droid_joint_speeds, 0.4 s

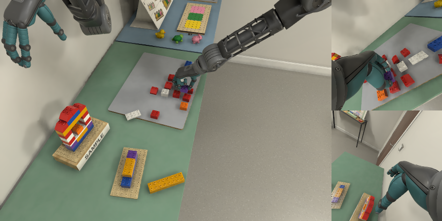R joints 5 -7 -31 142 -24 -115 14, 380 -85 475, 0 0 -100, 100 0 0, 96, tips 15 -12 123, 21 106 124, 4 106 125, -13 107 122. L joints -52 40 -41 110 14 -16 -42, -45 107 75, 1 0 -100, -19 98 0, 25, tips 14 -25 124, 25 -65 125, 6 -66 125, -10 -41 57. Torso joints 625. Base. Camera 653 391 800, -56 -31 -77, -47 88 0

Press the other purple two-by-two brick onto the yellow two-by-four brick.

[0.00, 0.00, 0.00, 0.00, 0.00, 0.00, 0.00, 0.00, 0.000, 0.000, 0.000, 0.000, 0.000, 0.000, 0.000, 0.000, 0.000, 0.000, 0.000, 0.000, 0.51, 0.09, -0.04, 0.11, 0.38, -0.35, 0.08, 0.89, 0.000, 0.000, 0.000, 0.000, 0.000, 0.000, 0.000, 0.000, 0.000, 0.000, -0.002, -0.004, 0.000, 0.000, 0.000, 0.000]
